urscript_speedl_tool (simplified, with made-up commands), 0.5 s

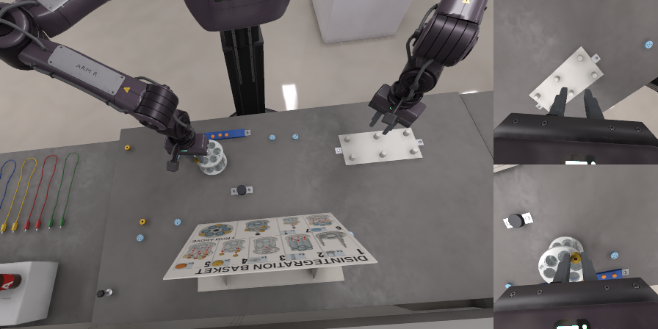R -218 689 322, 0 100 0, -100 0 7, 19. L 328 633 377, 0 100 0, -74 0 67, 30. Base. Camera 790, -8 92 39, 100 9 0

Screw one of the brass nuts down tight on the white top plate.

right: speedl(in_tool([0.000, 0.000, 0.003, 0.01, 0.00, 1.98]), a=5)
right: rq_move(255)
left: speedl(in_tool([0.000, 0.000, 0.000, 0.00, 0.00, 0.00]), a=5)
left: rq_move(186)
set_base([0.000, 0.000, 0.000])
